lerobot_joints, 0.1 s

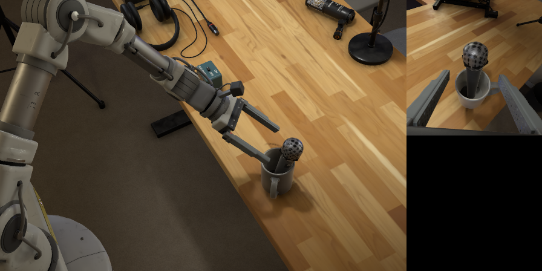R joints -43 55 -24 103 -74 33 -36, 594 61 157, 56 -57 -60, -71 -70 0, 80. Torso joints 382. Camera 188 -563 1167, 23 56 -79, 89 -45 -7
{"j1.pos": -43.2, "j2.pos": 54.6, "j3.pos": -24.4, "j4.pos": 103.0, "j5.pos": -74.4, "j6.pos": 32.7, "j7.pos": -36.3, "grip.pos": 100, "t1.pos": 381.8}

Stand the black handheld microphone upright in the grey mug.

{"j1.pos": -45.5, "j2.pos": 48.2, "j3.pos": -22.6, "j4.pos": 106.2, "j5.pos": -70.9, "j6.pos": 36.9, "j7.pos": -40.5, "grip.pos": 100, "t1.pos": 381.8}
